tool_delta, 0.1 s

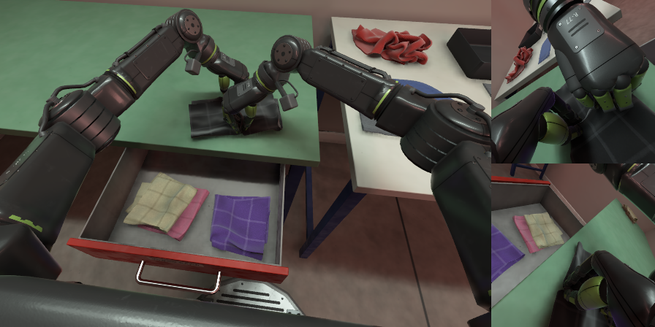R -17 459 427, -2 100 7, -100 -2 -9, 0, tips 14 36 125, 22 50 126, 3 50 126, -13 48 122, -28 49 110. L -30 458 529, 0 100 0, -100 0 -9, 1, tips 16 -36 126, 22 -50 126, 4 -52 126, -12 -47 122, -28 -49 109. Base. Head 7 56. Camera 1296, 0 83 56, 100 0 0

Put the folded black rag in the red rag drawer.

R500499498500500500500t502522492i498489495m501493496r500499500l500500500 L500500499500500500499t501476491i498511495m500507497r500500500l500499500 B500500500
